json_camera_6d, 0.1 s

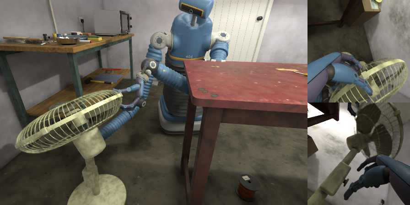R -381 343 943, 14 66 -74, -1 -75 -67, 47, tips 15 -2 142, 15 85 142, 6 34 80, -9 31 71. L -161 -21 741, -85 35 -40, -36 -93 -5, 63, tips 15 -2 143, 23 -76 141, 6 -83 141, -10 -84 137. Camera 928, 1 -90 -44
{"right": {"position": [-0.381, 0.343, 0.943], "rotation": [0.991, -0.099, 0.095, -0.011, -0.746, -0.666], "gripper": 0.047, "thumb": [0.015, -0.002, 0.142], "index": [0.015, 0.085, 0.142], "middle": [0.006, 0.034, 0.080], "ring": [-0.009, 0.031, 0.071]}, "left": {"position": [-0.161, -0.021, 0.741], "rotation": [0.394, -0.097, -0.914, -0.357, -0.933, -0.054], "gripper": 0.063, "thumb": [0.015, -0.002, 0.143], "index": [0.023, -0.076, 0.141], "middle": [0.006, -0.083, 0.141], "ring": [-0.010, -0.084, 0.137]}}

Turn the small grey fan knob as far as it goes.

{"right": {"position": [-0.392, 0.358, 0.920], "rotation": [0.986, -0.128, 0.106, -0.018, -0.716, -0.698], "gripper": 0.047, "thumb": [0.015, -0.002, 0.142], "index": [0.015, 0.085, 0.142], "middle": [0.007, 0.034, 0.081], "ring": [-0.009, 0.031, 0.071]}, "left": {"position": [-0.167, -0.021, 0.742], "rotation": [0.398, -0.093, -0.913, -0.339, -0.939, -0.052], "gripper": 0.048, "thumb": [0.014, -0.004, 0.144], "index": [0.023, -0.076, 0.141], "middle": [0.006, -0.081, 0.141], "ring": [-0.010, -0.082, 0.137]}}
